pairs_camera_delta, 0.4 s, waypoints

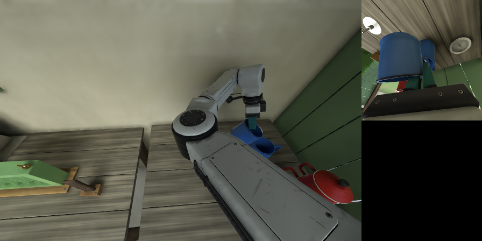R 324 20 547, 31 80 51, 38 -60 71, 12. Base. Head -10 50. Camera 654, 0 -64 -77

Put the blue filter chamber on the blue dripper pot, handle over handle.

position x=+33 y=+10 z=-14 rotation rx=-5.2 ry=+27.8 rz=-2.6 grip=-12 | base forward=+0 left=+0 turn_left=+0.0
